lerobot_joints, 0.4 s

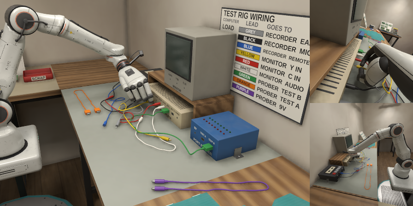R joints -11 20 101 -81 82 116, 673 -84 33, 33 -23 -91, -11 -97 20, 0, tips 23 53 155, 27 78 156, 9 64 89, -14 62 79, -32 60 72. Torso joints 355. Base. Camera 223 -1093 519, 39 83 -40, 90 -43 0
{"j1.pos": -11.3, "j2.pos": 20.1, "j3.pos": 100.7, "j4.pos": -81.4, "j5.pos": 82.3, "j6.pos": 116.3, "grip.pos": 0, "thumb_x.pos": 23.1, "thumb_y.pos": 53.0, "thumb_z.pos": 154.7, "index_x.pos": 26.7, "index_y.pos": 77.6, "index_z.pos": 156.2, "middle_x.pos": 9.4, "middle_y.pos": 64.0, "middle_z.pos": 88.6, "ring_x.pos": -14.2, "ring_y.pos": 61.7, "ring_z.pos": 78.9, "little_x.pos": -31.6, "little_y.pos": 59.7, "little_z.pos": 71.6, "t1.pos": 355.0, "forward.pos": 0.0, "left.pos": 0.0, "turn_left.pos": 0.0}

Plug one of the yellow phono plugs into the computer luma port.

{"j1.pos": -11.2, "j2.pos": 21.7, "j3.pos": 97.9, "j4.pos": -81.0, "j5.pos": 85.1, "j6.pos": 113.3, "grip.pos": 0, "thumb_x.pos": 25.1, "thumb_y.pos": 64.0, "thumb_z.pos": 149.6, "index_x.pos": 28.3, "index_y.pos": 66.6, "index_z.pos": 149.2, "middle_x.pos": 9.4, "middle_y.pos": 63.6, "middle_z.pos": 89.0, "ring_x.pos": -14.6, "ring_y.pos": 61.6, "ring_z.pos": 78.4, "little_x.pos": -31.8, "little_y.pos": 59.7, "little_z.pos": 71.0, "t1.pos": 355.0, "forward.pos": 0.1, "left.pos": 0.0, "turn_left.pos": 0.0}
